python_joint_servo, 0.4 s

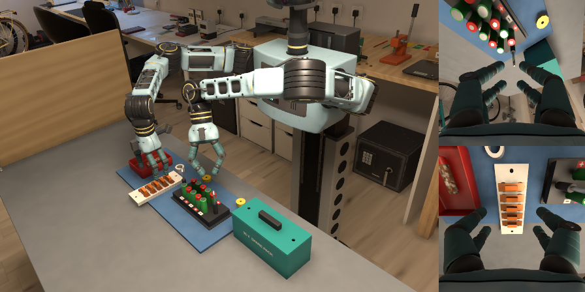R joints 103 34 -107 83 102 -81 -45, 540 -170 96, 0 0 -100, -1 100 0, 78, tips 19 -47 131, 19 47 131, -19 47 131, -19 -47 131. L joints 119 8 -111 92 100 -93 38, 474 51 167, 23 38 -90, -79 61 6, 22, tips 19 19 131, 19 -19 131, -19 -17 130, -19 17 130. Torso joints 671. Base. Camera 916 725 753, -49 -68 -53, -78 62 -8
right.servo_j([1.801, 0.595, -1.874, 1.447, 1.780, -1.420, -0.777])
right.gripper.move(0.078)
right.move_thumb(0.019, -0.047, 0.131)
right.move_index(0.019, 0.047, 0.131)
right.move_middle(-0.019, 0.047, 0.131)
right.move_ring(-0.019, -0.047, 0.131)
left.servo_j([2.076, 0.139, -1.939, 1.601, 1.748, -1.624, 0.658])
left.gripper.move(0.022)
left.move_thumb(0.019, 0.019, 0.131)
left.move_index(0.019, -0.019, 0.131)
left.move_middle(-0.019, -0.017, 0.130)
left.move_ring(-0.019, 0.017, 0.130)
torso.move(0.671)
base.move(0.000, 0.000, 0.000)

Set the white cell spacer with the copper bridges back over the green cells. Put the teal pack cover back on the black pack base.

right.move_thumb(0.019, -0.047, 0.130)
right.move_ring(-0.019, -0.046, 0.131)
left.servo_j([2.083, 0.494, -1.881, 1.811, 1.758, -1.616, -0.301])
left.gripper.move(0.023)
left.move_thumb(0.019, 0.020, 0.131)
left.move_index(0.019, -0.020, 0.131)
left.move_middle(-0.019, -0.019, 0.131)
left.move_ring(-0.019, 0.019, 0.131)
